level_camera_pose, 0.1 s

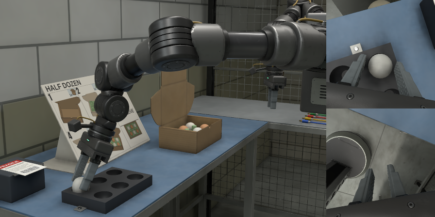R 427 328 1649, -3 100 0, -7 0 100, 25. L -212 406 1038, -38 90 -22, -50 0 87, 53. Base. Camera 1308, 0 20 98, 100 0 0
R607582662497600500493500600025 L447602510462590478450500587053 B500500500

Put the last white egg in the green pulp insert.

L447602509462590478450500587041
